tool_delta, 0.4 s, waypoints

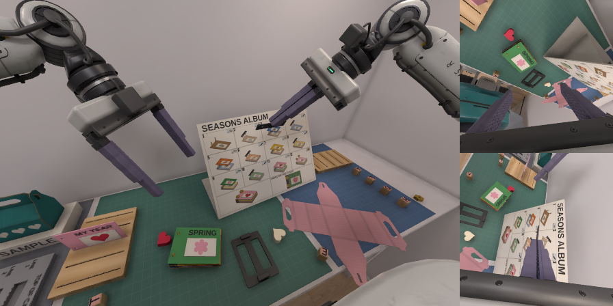R 122 175 391, -64 75 15, -31 -44 84, 2. L -117 219 250, 50 86 -11, 35 -8 93, 106. Base. Head -26 36. Camera 1267, 0 58 81, 100 0 0

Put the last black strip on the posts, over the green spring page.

R596467556500521453498 L477517464500483511500 B500500500
